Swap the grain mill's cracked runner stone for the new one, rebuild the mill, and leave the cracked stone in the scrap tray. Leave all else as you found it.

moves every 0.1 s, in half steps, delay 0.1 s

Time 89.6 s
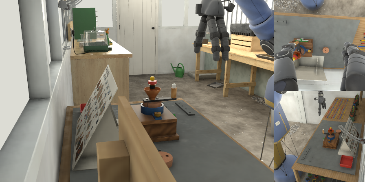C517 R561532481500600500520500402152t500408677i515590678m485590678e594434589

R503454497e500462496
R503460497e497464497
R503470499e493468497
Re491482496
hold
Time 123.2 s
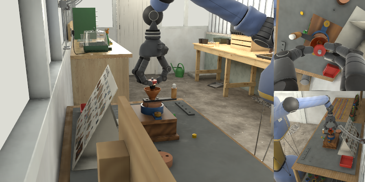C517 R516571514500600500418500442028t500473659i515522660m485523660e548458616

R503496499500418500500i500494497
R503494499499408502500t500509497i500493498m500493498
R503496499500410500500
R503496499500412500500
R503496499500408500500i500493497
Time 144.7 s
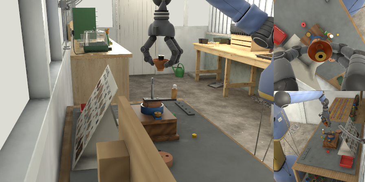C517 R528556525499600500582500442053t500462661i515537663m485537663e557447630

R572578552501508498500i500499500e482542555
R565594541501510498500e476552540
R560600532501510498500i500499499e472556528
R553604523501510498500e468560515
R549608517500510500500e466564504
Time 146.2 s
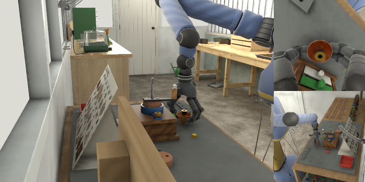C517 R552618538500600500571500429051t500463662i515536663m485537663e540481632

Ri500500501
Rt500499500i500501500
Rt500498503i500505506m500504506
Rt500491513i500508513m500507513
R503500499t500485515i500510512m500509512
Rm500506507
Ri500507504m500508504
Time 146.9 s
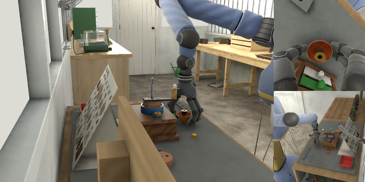C517 R552619538500600500571500429071t500453674i515546675m485546675e540481632

Rt500493501
Rt500495500
Rt500483500m500501501
R502502501t500491500i500498500m500498500
Rt500503500i500501500m500501500
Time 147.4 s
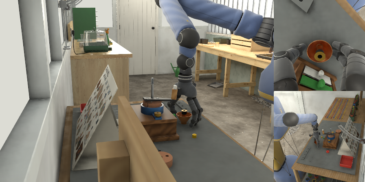C517 R552618538501600499571499430089t500440677i515551678m485551678e540481633

Rt500509500m500501500
hold
Rt500505500m500502501
R503502499t500504500i500501501
hold
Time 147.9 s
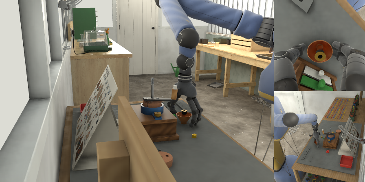C517 R552618538501600500571499429083t500446676i515552678m485551678e540481633

R503500499i500501501
hold
R503496499t500499500m500502500
R503490499
R503478499m500501500
R503460499t500499500i500500499m500499500
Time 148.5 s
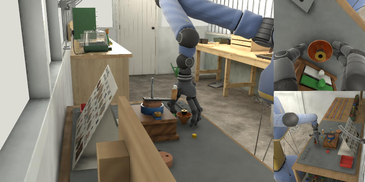C517 R552617538501600500571500429083t500447677i515553679m485553678e540480633

R503432499m500499500e519458516
R501408496500502500500e527444519
R500390489500510500500e531438519
R495384479502518501500e529440507
R488382470502524501500e529442498
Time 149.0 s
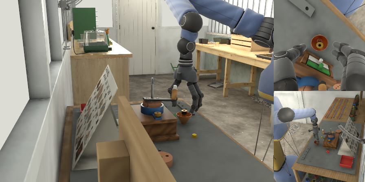C517 R552595537500600499567500426083t500447677i515552678m485552678e547465637

R480386464503530499500e526446489
R471390460501534498500e524452484
R461394457500534500500e521456478
R449404454500534500500e525450465
R438416450502532501500e531440448
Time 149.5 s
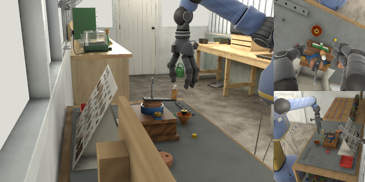C517 R544566527500600499544500410083t500447677i515553678m485552678e555451632

R427444450502528501500e517462442
R425476451500524500500e496494445
R439516465500518500500
R461546478499512502500
R484568492
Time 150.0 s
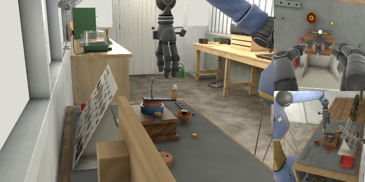C517 R526560516501600500523500403083t500447677i515553678m485552678e554449619

R499574497e473542492
R506562500
R505542498
R504520500
hold
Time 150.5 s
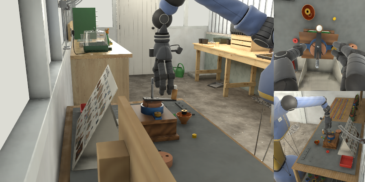C517 R525575515500600500522500402083t500447677i515553678m485552678e550456617

hold
hold
R503500497t500504500i500496500m500496500
R503502497t500505500i500495500m500495500
R503504499t500505500i500495500m500495500
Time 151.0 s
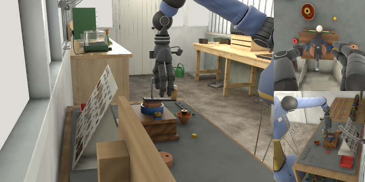C517 R525576515500600500522500402080t500448677i515551678m485551678e549456617

R504506500501500503500t500505497i500495498m500495498
R508510501t500505495i500495496m500495495
R513512501499500504500t500505493i500494493m500495494
R514514501498500506500t500504493i500495493m500496493
R516516502500500506500t500504492i500496492m500496492
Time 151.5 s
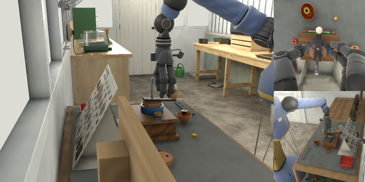C517 R526579515498600499522500402063t500457671i515542673m485542673e549458618

R516516502500500506500t500504494i500496493m500496493
R517518500498500506500t500503496i500496493m500496493
R516518502498500506500t500502497i500496493m500496493
R513518501t500501498i500496496m500496495e497506501
R509516499499500502500t500501497i500496498m500496497e497506497
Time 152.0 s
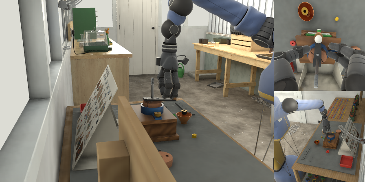C517 R530584516493600498522500402051t500462663i515535661m485535662e548459619

R504516500499500502500t500502496i500496499m500496499
R504514501t500503497i500494499m500495499
R502514501t500504499i500495500m500495500
R503512499t500504500i500495500m500495500
R503510497i500495500m500495500
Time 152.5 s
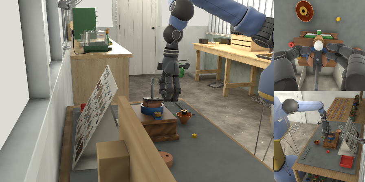C517 R530589516492600498522500402041t500466659i515528660m485529660e547462619

R503504499t500506500i500495500m500495500
R503502499i500495500m500495500
Rt500505500i500495500m500495500
Rt500504500i500495500m500495500
Rt500504500i500495500m500495500
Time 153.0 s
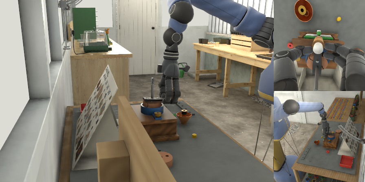C517 R530591516492600498522500402027t500472659i515521660m485522660e546462618

Rt500504500i500495500m500495500
Rt500504500i500495500m500495500
Rt500500499i500495500m500500501
Rt500501499i500499500m500499500
Rt500504497i500498498m500497498
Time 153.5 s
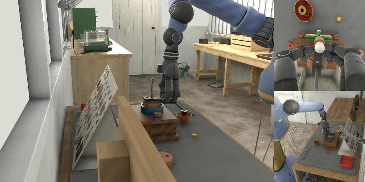C517 R530591516492600498522500402019t500475659i515515661m485518661e546462618

Rt500508497i500497497m500494497
Rt500509496i500494496m500493496
R503494499501500496500
R503492499502500494500t500509497i500493498m500492497
R503488499503500493500
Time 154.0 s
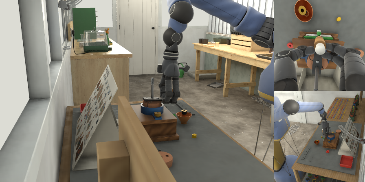C517 R530590516494600498522500402017t500477658i515515659m485517660e546463618

R503486499502500490500
R503482499i500493497m500492496
R503480499501500496500
R503470499
R501458498
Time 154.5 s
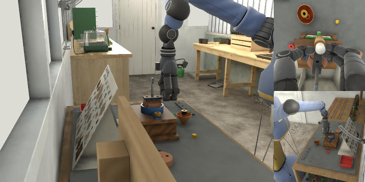C517 R531587516500600500522500402016t500477659i515515660m485517660e547461618

R503444499e516472504
R503434497e520466504
R503430497e519466506
R503430499e519470506
R504430495e519468501
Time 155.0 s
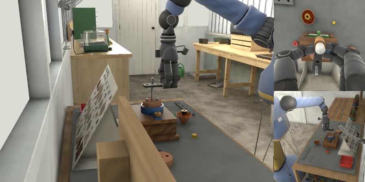C517 R531571516500600500522500402016t500477659i515515660m485517660e552452620

R512434485500504500500e518472492
R531452461500506500500e511480468
R548480437502510501500e502494445
R560522420502514501500e488514427
R561558417500518500500e475536421
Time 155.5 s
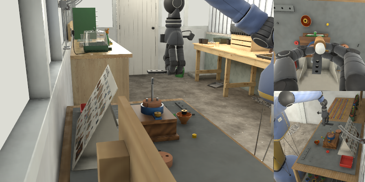C517 R538560507499600500516500401016t500477659i515515660m485517660e555448610

R557586426501520498500e468552423
R553596433498520499500e467564425
R548602437498522499500e469570427
R547604441497522501500e470574428
R546606443499520502500e473576427
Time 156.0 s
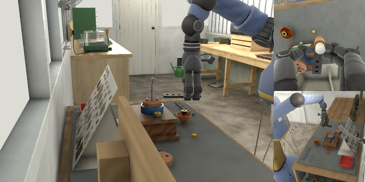C517 R551585488500600501497501400016t500477659i515515660m485517660e547463588

R544608444499520502500e477580428
R537610450497518501500e481582434
R530608462498514499500e483580446
R519590480498508499500e484568464
R509568493497504501500
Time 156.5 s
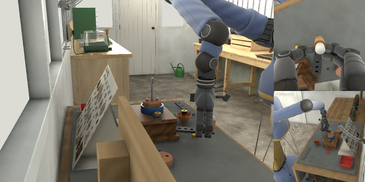C517 R561614475501600501481501402016t500477659i515515660m485517660e543483571

R503544499
R502526501
R503510499
hold
hold
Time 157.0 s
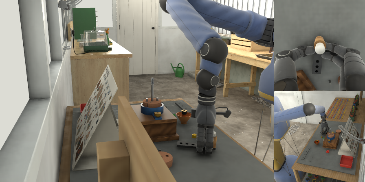C517 R561623475500600500480500402016t500477659i515515660m485517660e541488570

hold
R501502498t500504498i500496498m500496498
Rt500500501i500499500m500499500
Rt500498500i500502500m500502500
R502500501t500497500i500503500m500503500
R502496501t500496500i500504500m500504500
R502490501t500493500i500511500m500509500
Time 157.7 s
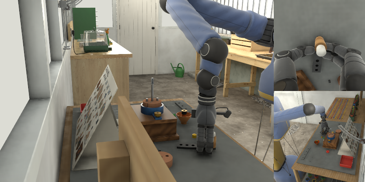C517 R561623475500600500480500402022t500474659i515518660m485519660e541488570

R503476499t500495500
R500458500t500499500i500507500m500505500e506476507
R490430509500502500500i500502500e511452522
R476406518t500502500
R460394531500504500500
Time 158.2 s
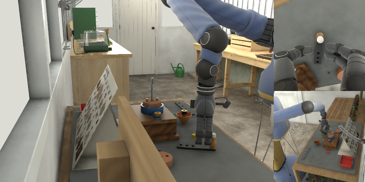C517 R558609477500600499480499402033t500471658i515527660m485526660e543478576

R445394541
R437398544503504499500e512444563
R435402545503504499500e516444558
R435402545502504501500e516448558
R433404549502506501500e517454556
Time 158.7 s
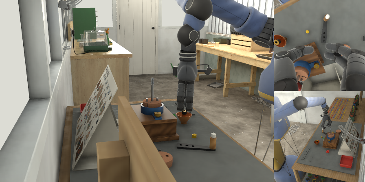C517 R542582489500600499476499403032t500472658i515527660m485526660e547463594

R432406553502506501500e520456553
R429410554502506501500e520460547
R425414554e519464544
R421426557502504501500e518468535
R421458559e522464526
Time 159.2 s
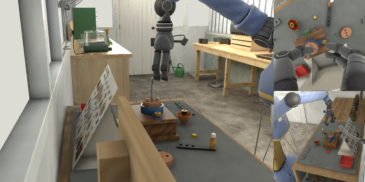C517 R521559504500600499472500404032t500472658i515527660m485526660e552452608

R425492554502502501500e515478517
R448528538502502501500e494510510
R472558521e478534506
R490582509e464558505
R499588502
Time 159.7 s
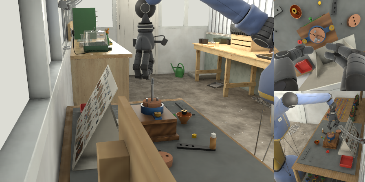C517 R508569513501600500470500405032t500472658i515527660m485526660e550455612

R504572500
R505546498
R505520498
hold
hold
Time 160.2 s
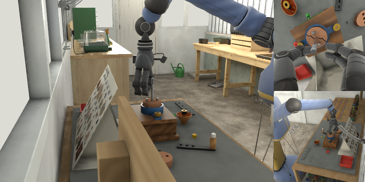C517 R509581513500600500470500405032t500472658i515527660m485526660e546462612

hold
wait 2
R503502499t500505500i500495500m500495500
R503508499
R503514499i500495500m500495500
R503520499t500503500i500495500m500495500
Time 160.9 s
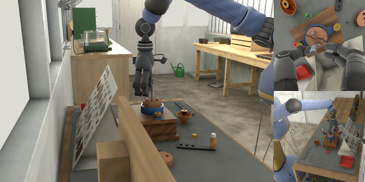C517 R509582513500600500470500405023t500476658i515522660m485522660e546463612

R503524499i500495500m500495500
R503522499t500503500i500495500m500495500
R501516498t500503500i500495500m500495500
R503510499t500504500i500495500m500495500e496508499
Rt500504500i500495500m500495500e498504499
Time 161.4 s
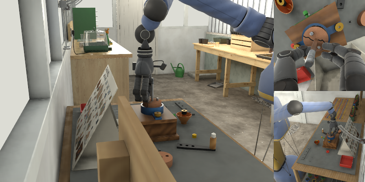C517 R508588513500600500470500405013t500480659i515515660m485515660e544466611

Rt500504500i500495500m500495500
Rt500504500i500495500m500495500
Rt500504500i500495500m500495500
Rt500505500i500495500m500496500
Rt500501499i500499499m500500499
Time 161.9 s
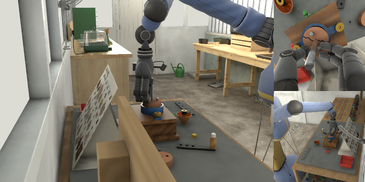C517 R508588513500600500470500405001t500485659i515510661m485508660e544466611

Rt500502498i500498498m500500499
R503496499t500502497i500497497m500500498
R503482499t500504498i500495498m500497499
R503460499i500495498
R503428499t500503499e517466505
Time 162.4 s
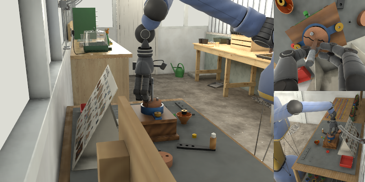C517 R508585513500600500470500405000t500486658i515510661m485506658e545464612

R503402499e526452504
R503392497e528450500
R503398493500500500500e526454493
R503418471500496500500e523464470
R506444446502492501500e516476444
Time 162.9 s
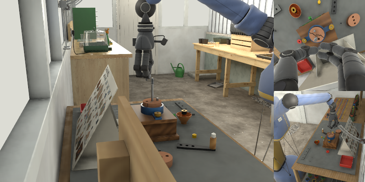C517 R509560511500600499471499404000t500486659i515510661m485505658e552451611

R508480415502486501500e506496414
R509510392500482500500e499512394
R510542388500478500500e494530390
R510558394500476500500e493540394
R510568399499474502500e493548398
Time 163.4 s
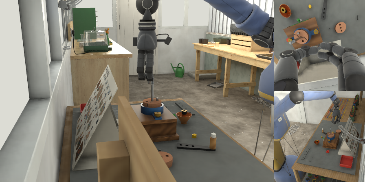C517 R510565485501600501488501401000t500486659i515510661m485505658e553454585

R511572401499472502500e496552402
R510576403497474501500e498556402
R510578405497474501500
R508584409499476502500
R508588415499478502500
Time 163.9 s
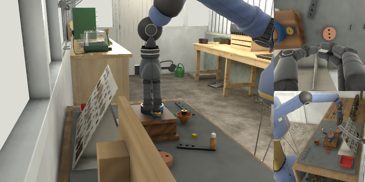C517 R512586459501600501512501401000t500486659i515510661m485505658e554468557

R507590434497482503500
R504584457497486503500e498560452
R504566480
R503544493
R502520501
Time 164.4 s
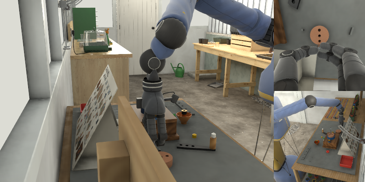C517 R513605448500600500522500403000t500486659i515510661m485505658e554481546

hold
R502498501i500494497
hold
R503500499
R504512500
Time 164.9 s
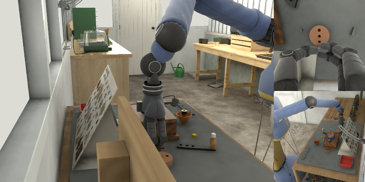C517 R513606448500600500522500403000t500486659i515510661m485505658e554482546

R507524498
R507528498
R505524498
R503514499
hold
